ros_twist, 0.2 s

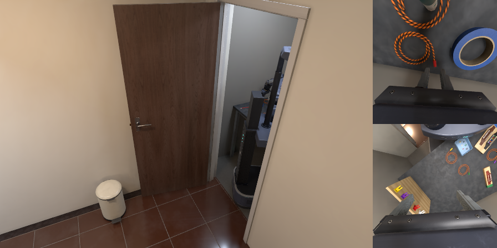R 412 -170 1312, 0 0 -100, 0 100 0, 110. L 87 813 860, -16 20 -97, -79 -62 0, 26. Base. Camera -590 -1883 2210, -8 83 -56, 99 10 1

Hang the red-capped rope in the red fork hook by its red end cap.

right_twist: {linear: {x: 0.000, y: 0.000, z: 0.000}, angular: {x: 0.00, y: 0.00, z: 0.00}}
right_gripper: {position: 0.110}
left_twist: {linear: {x: -0.010, y: 0.016, z: -0.047}, angular: {x: 0.00, y: 0.00, z: 0.40}}
left_gripper: {position: 0.026}
cmd_vel: {linear: {x: 0.000, y: 0.000}, angular: {z: 0.00}}
